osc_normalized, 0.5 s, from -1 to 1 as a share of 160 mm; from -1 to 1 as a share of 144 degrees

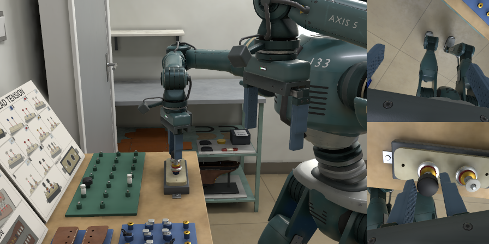R 327 -242 99, 0 0 -100, -7 -100 0, 32. L 359 211 301, 0 0 -100, 0 -100 0, 110. Base. Camera 772 729 518, -42 -86 -30, -90 44 -1

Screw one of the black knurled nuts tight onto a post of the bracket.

[0.000, -0.001, -0.001, 0.001, -0.002, 0.361, 0.65, 0.000, 0.000, 0.000, 0.000, 0.000, 0.000, -1.00, 0.000, 0.000, 0.000]
